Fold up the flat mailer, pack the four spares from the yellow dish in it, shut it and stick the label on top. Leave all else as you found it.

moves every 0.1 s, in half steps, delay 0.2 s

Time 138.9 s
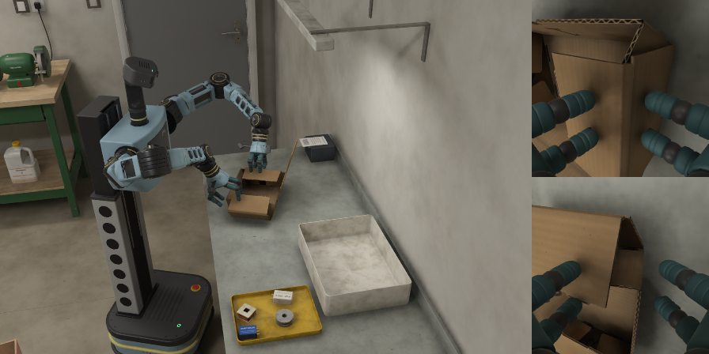C532 R457785663543590503411542517064t519460624i519540624m481540623r481456622e408704597 L481788712490584447517554583036t519526610i519474610m481474611r481526610e442726800

R510534492494502483500t500515493i500475487m500475487r500533483 L503496515i500494504m500495504
R512534488495502481500t500520488i500469479m500468479r500539477 L506482529i500496503m500497502
R512532488494502483500t500514490i500480484m500477483e522508518 L511464544i500498502
R512528491495504485500i500493493m500489490r500527483 L522442557497514489500i500501499m500501499
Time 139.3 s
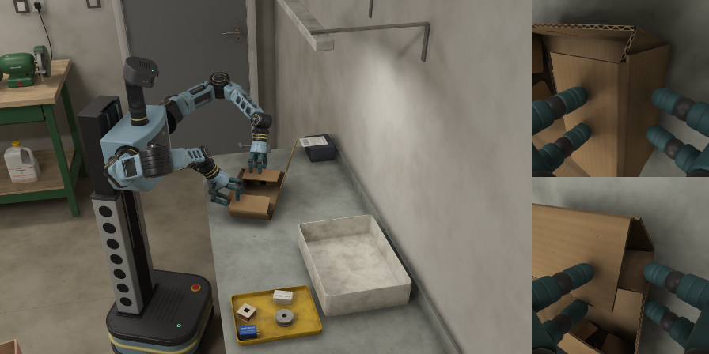C532 R460786664552586501415551516030t519475617i519521617m481524617r481464618e409705598 L482788713489584447516554583049t519532616i519466617m481466617r481532616e442726800

R516522493495504485500t500509493i500498497m500493493r500512493 L541420568486540473500i500503498m500503498
R516520493497502489500t500506496i500503501m500499498r500501503 L560412568477562456500m500503498
R515518495t500503499i500508504m500504502r500492507 L574416560471576446500
Rt500501501i500509505m500505503r500491508 L580430545470578441500i500501499
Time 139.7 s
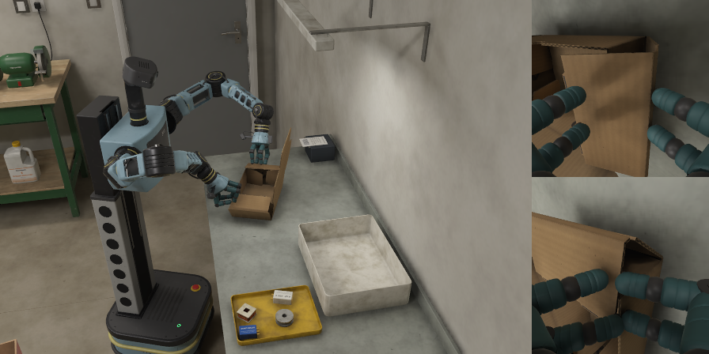C532 R462788662561579498422561515004t519484608i519504603m481508604r481496600e411705600 L485780722490584446526554580050t519532616i519466617m481466617r481532616e437726805

Rt500500502i500507504m500505503r500491508 L580444533470576436500
Ri500505502r500491508 L581456524471574434500
Rt500500502m500503502r500491508 L584462519470572433500
Ri500502501r500491508 L586466516470572433500
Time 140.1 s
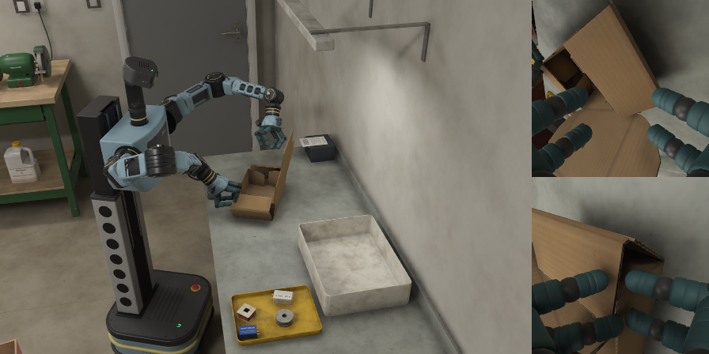C532 R462788662564577498424564514012t519484607i519512607m481512606r481494600e412706600 L497767731490577437572549549048t519532616i519468616m481467616r481532616e437728805

Rm500502501 L586468511470572433500
Ri500501501 L582482490473564440500
L577506457481548454500
Rr500492508 L555540419488528472500
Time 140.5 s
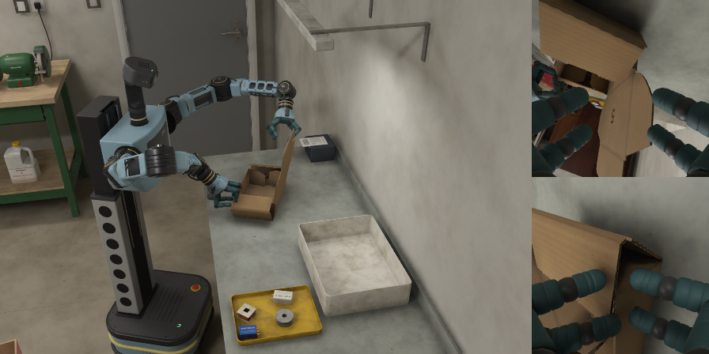C532 R462789662564577498424564514017t519482607i519515608m481515608r481493601e412706600 L512759735488567427599516499048t519532616i519468616m481467616r481532616e448730793

L526572390e529526438
Ri500501500 L503576397e516526470
L494554431e502516492
Le500508500
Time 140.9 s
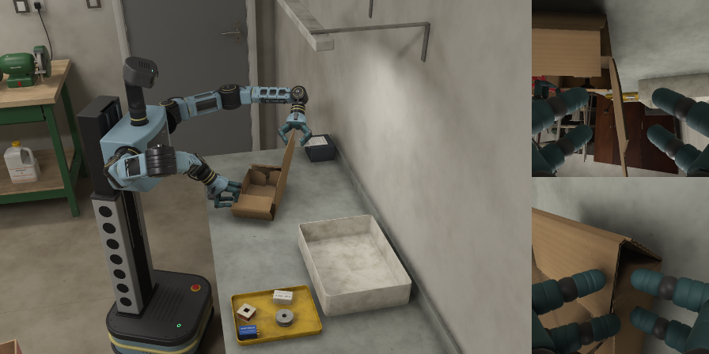C532 R463789662564577498424564514017t519482608i519515609m481515608r481492601e412706600 L520764725486564424598500482048t519532616i519468616m481467616r481532616e454733782

L499508490
hold
hold
Rr500493507
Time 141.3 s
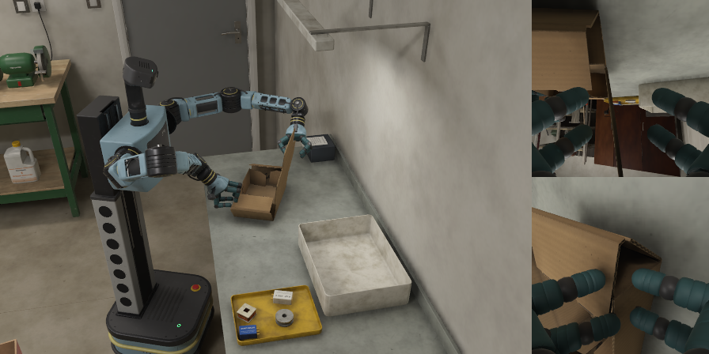C532 R463789662564577498424564514019t519481608i519516609m481515608r481492602e412706600 L519770716486564424598500482048t519532616i519468616m481467616r481532616e454735781

hold
L500500496
L503500495
hold
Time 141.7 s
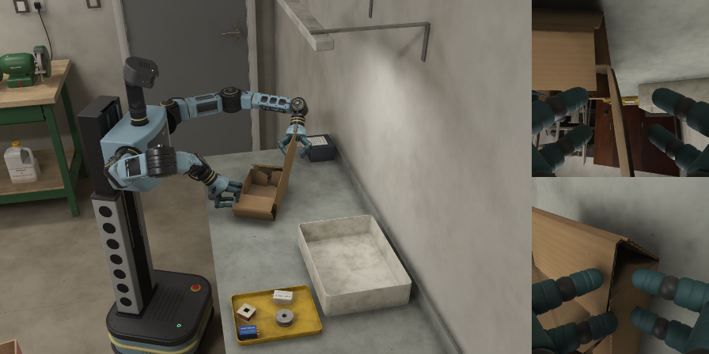C532 R463789662564577498424564514020t519480609i519516609m481515608r481490603e412706600 L520770716486564424598500482048t519532616i519468616m481467616r481532616e454735781

hold
hold
hold
L482500503
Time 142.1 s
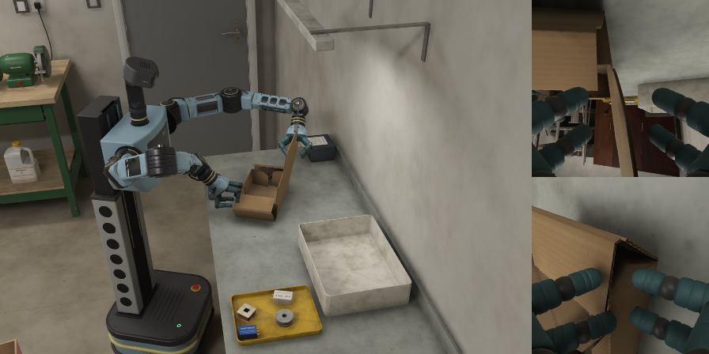C532 R463789662564577498424564514021t519479610i519516609m481515608r481489604e412706600 L520770716486564424598500482048t519532616i519468616m481467616r481532616e455735780

L465500507
L457500510
L458500508
R502514497 L464500506
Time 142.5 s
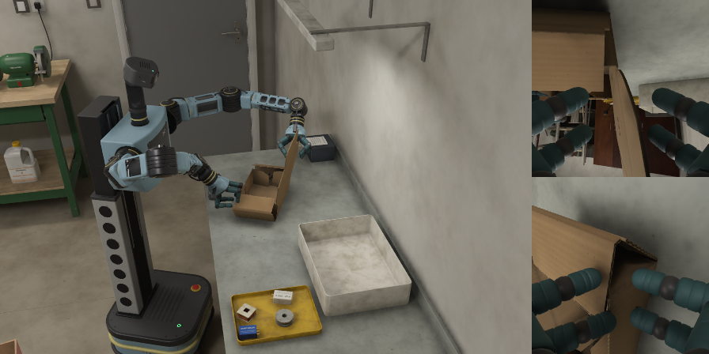C532 R463789662564577498424564514021t519479610i519516609m481515608r481489604e412706600 L518771716487564424598500482048t519532616i519468616m481467616r481532616e453735784

R502516497 L469502505500502500500
R502518497 L477500503r500500499
L485500503
R502520497 Lr500499499
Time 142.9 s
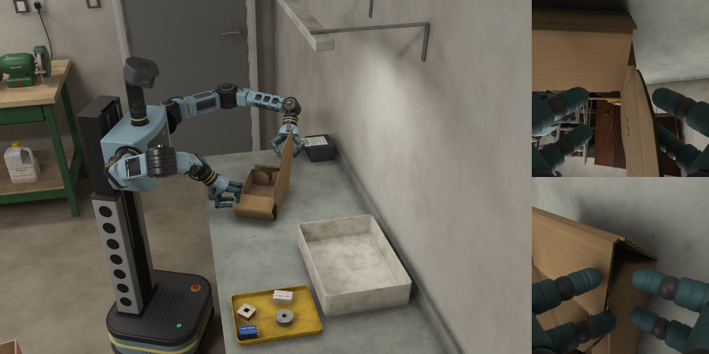C532 R463789662564577498424564514022t519479610i519516609m481515608r481489604e412706600 L512770718487564424598499482048t519532616i519468616m481467616r481533616e449735791

hold
R502520497
hold
R502520497
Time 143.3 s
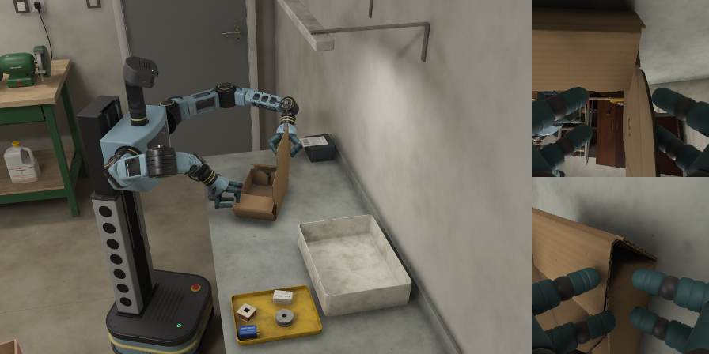C532 R463789662565576498425564514023t519478610i519516609m481515608r481488604e412706600 L510770718486564424598499482048t519532616i519468616m481467616r481532616e448735793

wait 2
L521490512t500495496i500505496m500505496
L537476531
L546462560t500496496i500504496m500505496
L537458580500496504500t500498500i500504499m500504499r500494498
L510478578505478526500t500493497i500511495m500512495r500485492
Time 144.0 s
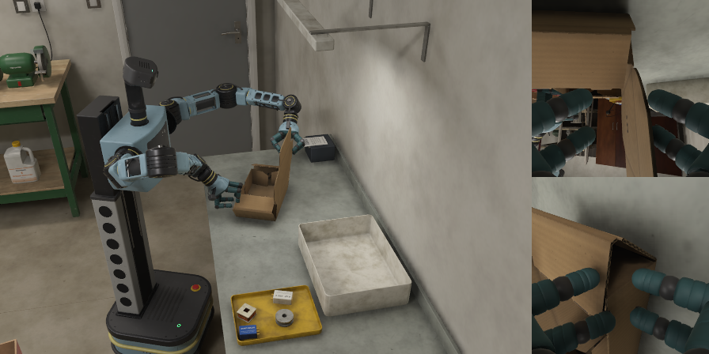C532 R463789662565576498425564514023t519477610i519516609m481515608r481488604e413707600 L513768722486564424598499482040t519528612i519472613m481471613r481532615e449735791

L483504564509458552500t500500499i500501499m500501499r500496496
L464526546513444573500t500497498i500504498m500504498r500496499e467496548
L455536536514438583500t500503501i500495501m500495501r500504500
L451540524515438585500r500503500
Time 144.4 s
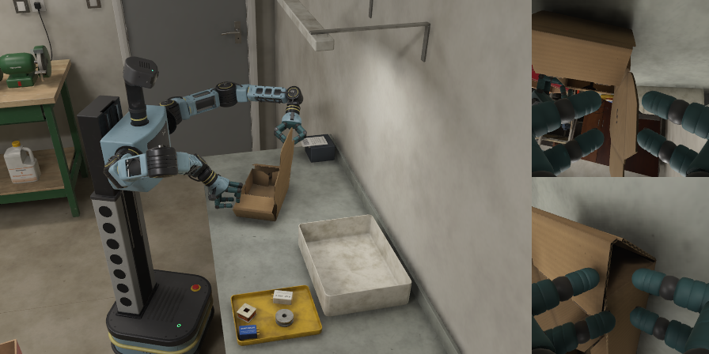C532 R463789662565576498425564514023t519477610i519516609m481515608r481488604e413707601 L515765734486564424598517496031t519524610i519477610m481478610r481523611e449733792

L448546513515438585500
L440556492513438584500
L432566474513438584500
L426574456512438586500
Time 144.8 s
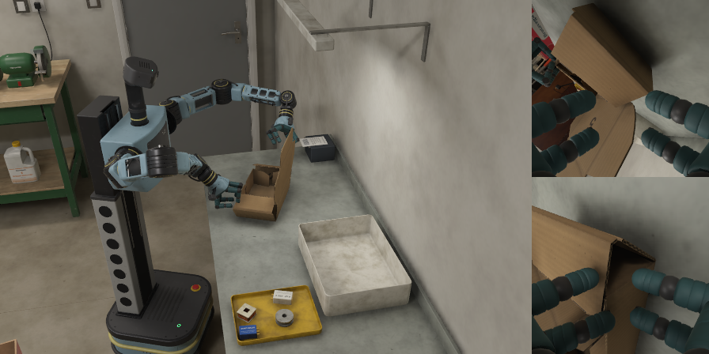C532 R463789662565576498425564514023t519477610i519516609m481515608r481488604e413707601 L505774738483562423569563536036t519526611i519474611m481474611r481526611e441734802

L429574444510440582500
L444560434504458560500
L463542429494478534500
L477524433489494514500e516510489
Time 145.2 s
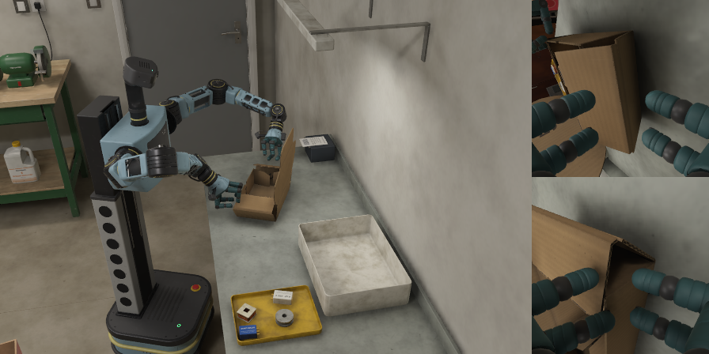C532 R463789662565576498425564514023t519477610i519516609m481515608r481488605e413707601 L494784731482559421523580555036t519526611i519474611m481474611r481526611e437736806

L484512440487500506500e515506486
L486504445492500502500
L489500447
L488498449503500499500
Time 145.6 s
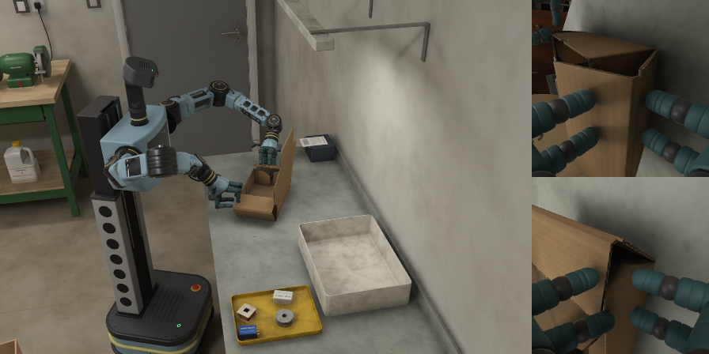C532 R463789662565576498425564514023t519477610i519516609m481515608r481488605e413706601 L490788721480552417511585551036t519526611i519474611m481474611r481526611e438738805

L489498452505500499500
L493500465506500497500
hold
hold
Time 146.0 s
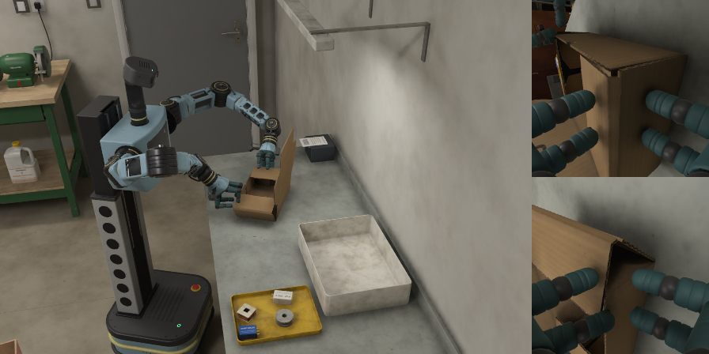C532 R463789662565576498425564514023t519477610i519516609m481515608r481488605e413706601 L488788712481554418512584553036t519526611i519474611m481474611r481526611e441737802

hold
hold
L503506488515504497500
L508512482535506493500t500501501
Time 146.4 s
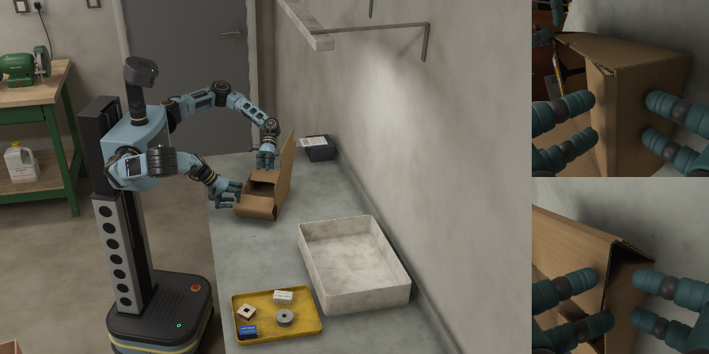C532 R463789662565576498425564514024t519477610i519516609m481515608r481488605e413706601 L488788712481555418513584553036t519526611i519474611m481474611r481526611e441737802

L508520479556506487500
R500518496502502504500 L503526479570504483500
L498532483578500478500e533416429
L498536487580500478500e535420414
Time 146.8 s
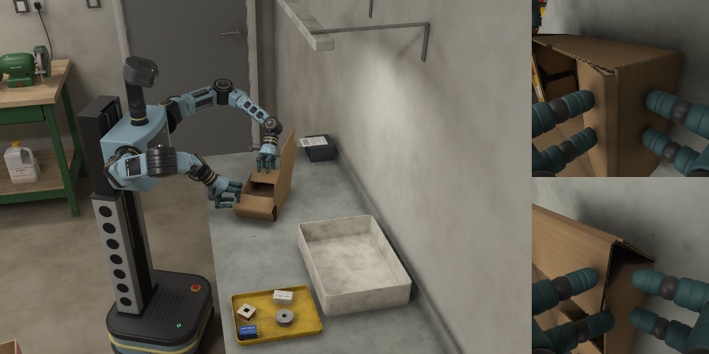C532 R463789662565576498425564514024t519477610i519516609m481515608r481488605e413707600 L489790711481571432518570569037t519527611i519474611m481473611r481526611e444733798

L501538491578498478500e532432407
L501538494572500480500e531454404
L500534496559500483500r500501501
L502526497545500487500i500499501
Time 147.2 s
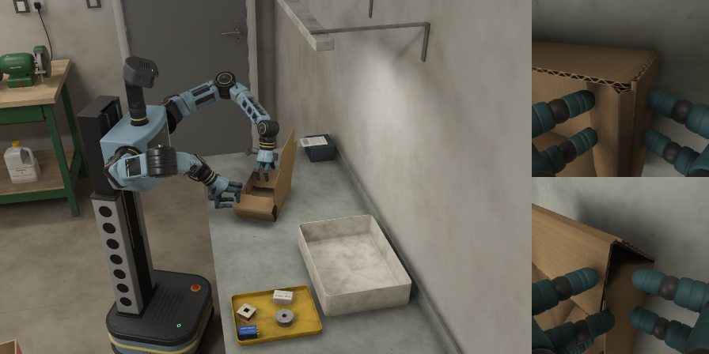C532 R463789662565576498425564514024t519476611i519516609m481515608r481488605e413707601 L489797710493596475525526593037t519527611i519474611m481473611r481526610e451719782

L502518497
L501510498514500496500
Lt500499499
L499504497503500499500
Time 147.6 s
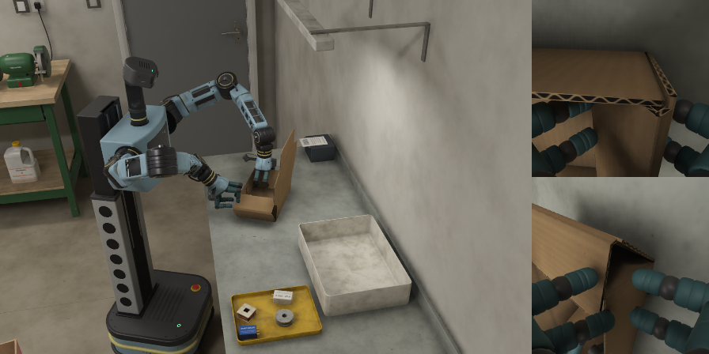C532 R463789662565576498425565514024t519476611i519516609m481515608r481488605e413707601 L489800711498600493526507596038t519527612i519473611m481473611r481527611e453716774

Li500501499
hold
hold
L502504501503500499500i500503498
L502508504
